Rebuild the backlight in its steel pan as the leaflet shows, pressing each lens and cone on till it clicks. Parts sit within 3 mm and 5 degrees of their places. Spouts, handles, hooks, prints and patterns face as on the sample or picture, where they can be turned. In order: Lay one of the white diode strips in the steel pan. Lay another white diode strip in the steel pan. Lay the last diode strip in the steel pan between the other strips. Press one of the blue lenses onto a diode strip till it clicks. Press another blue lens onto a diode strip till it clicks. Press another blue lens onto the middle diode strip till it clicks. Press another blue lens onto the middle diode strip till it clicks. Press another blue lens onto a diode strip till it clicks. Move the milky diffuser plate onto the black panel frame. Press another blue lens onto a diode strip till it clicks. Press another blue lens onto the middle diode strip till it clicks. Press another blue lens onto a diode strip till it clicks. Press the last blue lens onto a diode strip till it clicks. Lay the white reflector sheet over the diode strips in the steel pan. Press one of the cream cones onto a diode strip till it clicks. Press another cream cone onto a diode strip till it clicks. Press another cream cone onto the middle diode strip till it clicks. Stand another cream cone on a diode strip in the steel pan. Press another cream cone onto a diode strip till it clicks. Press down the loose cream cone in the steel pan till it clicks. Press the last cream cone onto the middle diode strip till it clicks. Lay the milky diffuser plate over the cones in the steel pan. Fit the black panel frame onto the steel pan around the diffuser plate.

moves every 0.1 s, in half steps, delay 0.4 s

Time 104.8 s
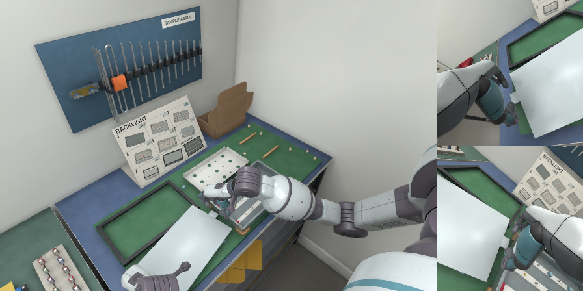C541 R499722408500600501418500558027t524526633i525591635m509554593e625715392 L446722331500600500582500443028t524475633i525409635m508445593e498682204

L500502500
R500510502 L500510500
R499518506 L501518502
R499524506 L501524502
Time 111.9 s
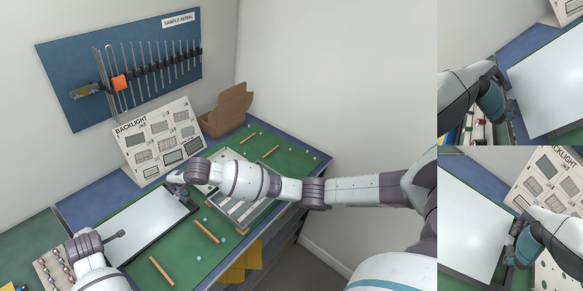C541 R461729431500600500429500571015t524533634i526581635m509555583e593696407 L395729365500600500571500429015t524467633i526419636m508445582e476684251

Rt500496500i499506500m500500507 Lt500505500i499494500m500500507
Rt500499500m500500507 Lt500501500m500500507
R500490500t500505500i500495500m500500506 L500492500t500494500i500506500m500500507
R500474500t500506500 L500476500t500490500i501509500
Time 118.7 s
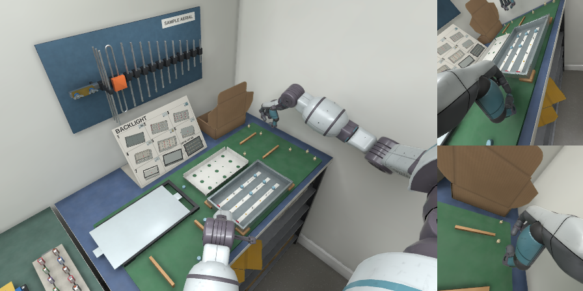C541 R569709537500600500457500590016t524533633i526583635m509554593e664676438 L508726382500600500499500400001t524458633i527428636m509445588e494699245

L562504575500526500500t500495498i501506497m500500496
L554512565500522498500t500494498m500499497
L537520544502516499500t501493497i502507496
L516530518t501492497i502508496m500499499
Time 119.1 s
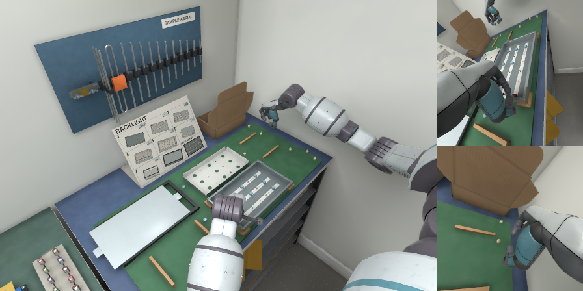C541 R569710538501600500457500590016t524533633i526583635m509554593e664676438 L520721397500600500480500402001t524458633i527428636m509445583e492701264

L503526503t501491496i502509495m500500499
L500514498t501494497i501506496m500500499
Lt500496498i500505497
hold
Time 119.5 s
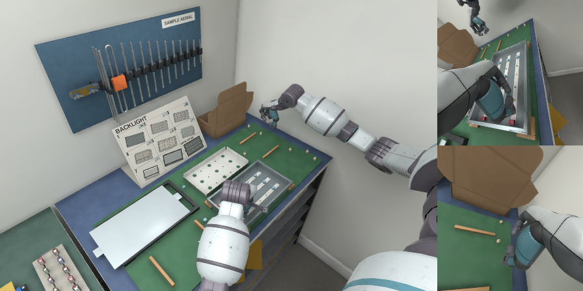C541 R569710538500600500457500590016t524533633i526583635m509554593e664676438 L530725409500600500466499406001t524458633i527428636m509444580e495702280

Lm500500501
L498504500
L496512499
L496516499
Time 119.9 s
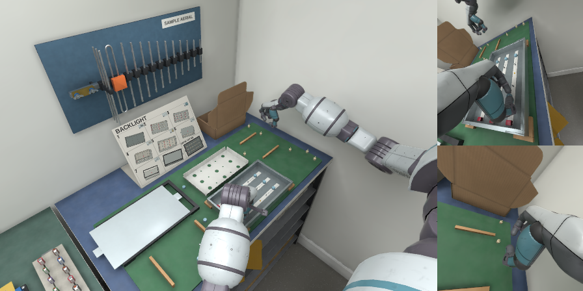C541 R569709538500600500457500590016t524533633i526583635m509554593e664676438 L530727409500600500466500406002t524458634i527428636m509444579e496703279

L498516500
L500512502
hold
L500502500
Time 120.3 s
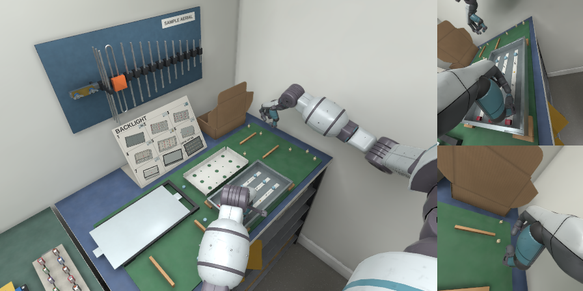C541 R569710538500600500457500590016t524533633i526583635m509554593e664676438 L530729409500600500466500406002t524458634i527428636m509444580e496703279

hold
hold
L500504500t501495498
L500508500t501492497i502508496m500500501
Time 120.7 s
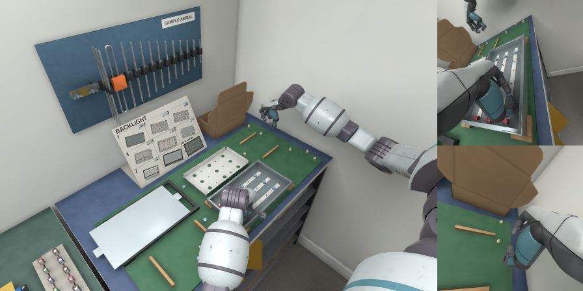C541 R569710538500600500457500590016t524533633i526583635m509554593e664676438 L530731409500600500466500406002t524458633i527428636m509444580e496703278

L500512500t501489495i502511494m501500500
L500518500t502487494i503513493m500500499
L500524500t502485494i503515492
L500528500t503483492i503516491
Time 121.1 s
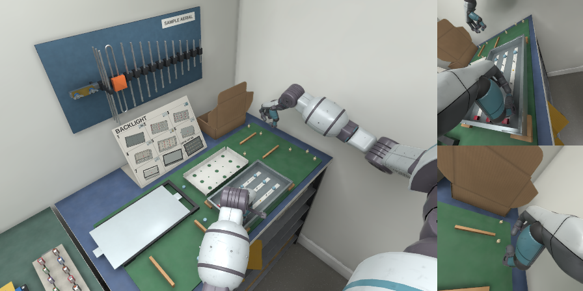C541 R569710538500600500457500590016t524533633i526583635m509554593e664676438 L530731409500600500466500406002t524458633i527428636m509444580e496703278

L500528498t502481492i501518490
Lt503480491i500519489
hold
hold
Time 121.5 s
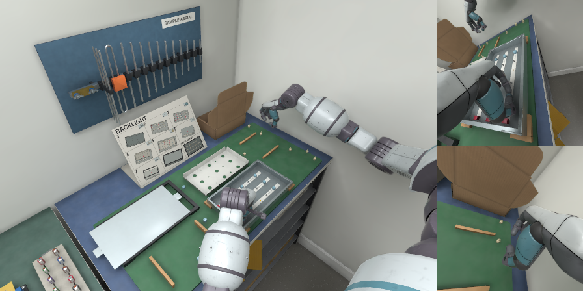C541 R569709537500600500457500590016t524533633i526583635m509554593e664676438 L530732409500600501466501406001t524458632i530429635m509444579e497703278

L500516500i502520489
L500506500t503484494i501515492
L498502500t501495498i500506497
L498500501t501500499i501500499
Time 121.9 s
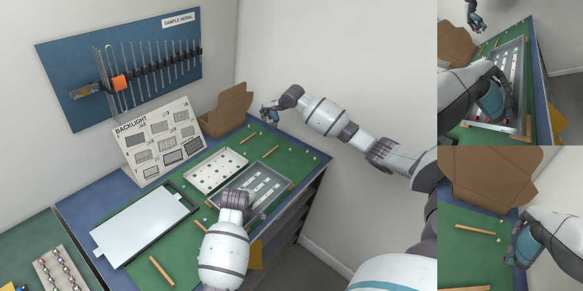C541 R569710537500600500457500590016t524533633i526583635m509554593e664676438 L530732409500600501466501406001t523458631i529428635m509444579e497704278

L498498501t501501499
Lt500501500i501499500
Lt500502500i501498500
Lt500503500i501497500
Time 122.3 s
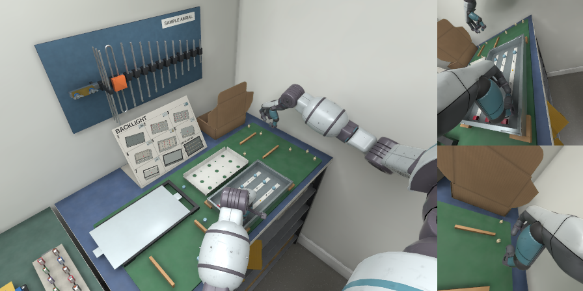C541 R569710538500600500457500590016t524533633i526583635m509554593e664676438 L530732409500600500466500406002t522458632i527428636m509444579e497704278

Lm500500501
Lt501501501i499496500m500501506
L500498500t501501501i498496500m500500507
L500484500t501501501i498496500m500500507
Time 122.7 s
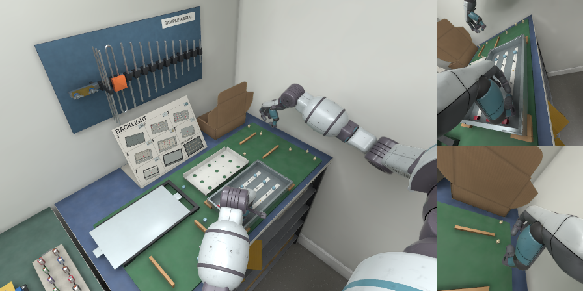C541 R569709538500600500457500590016t524533633i526583635m509554593e664676438 L530731409500600500466500406004t523460631i528427635m509444579e496703278

L498468500500498500500m500500507
L484460496500490500500t500501501m500501506
L467460492498482500500
L453474489498474500500m500500502
